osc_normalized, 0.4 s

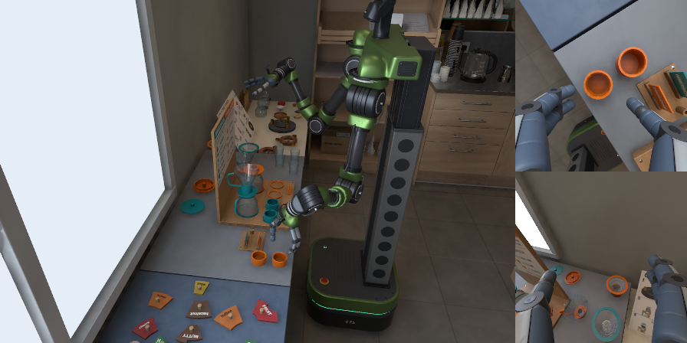R 597 -218 397, 85 40 -34, 42 -91 0, 126, tips 0 -75 146, 12 74 147, -12 74 147. L 345 550 81, 15 20 -97, 81 -58 1, 73, tips 0 46 145, 12 -44 147, -12 -45 147. Base. Camera 248 1663 1075, 14 -84 -52, -99 -16 -1

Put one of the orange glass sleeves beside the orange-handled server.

[0.000, 0.000, 0.000, 0.000, 0.000, 0.000, -1.00, 0.000, 0.000, 0.000, 0.000, 0.000, 0.000, 0.000, 0.000, 0.000, -0.003, 0.009, 0.000, 0.000, 0.000, 0.000, -0.17, 0.000, 0.000, 0.000, 0.000, 0.000, 0.000, 0.000, 0.000, 0.000, 0.000, 0.000, 0.000]
